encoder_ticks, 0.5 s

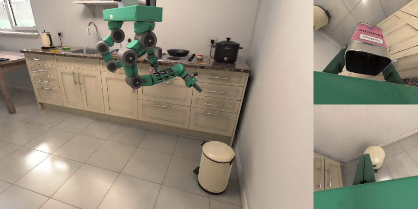R joints 4 -52 54 99 110 85 36, 384 -429 805, 38 -71 -59, -88 -47 0, 0. L joints -18 -52 62 112 127 136 135, 323 137 853, 25 -5 -97, 20 98 0, 73. Torso joints 192. Base. Camera -606 -1290 1271, 51 76 -41, 84 -55 2
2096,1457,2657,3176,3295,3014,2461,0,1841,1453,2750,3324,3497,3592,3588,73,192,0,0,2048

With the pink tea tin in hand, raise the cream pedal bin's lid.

2095,1457,2660,3177,3294,3016,2459,0,1841,1453,2755,3323,3491,3600,3582,62,139,0,0,2048
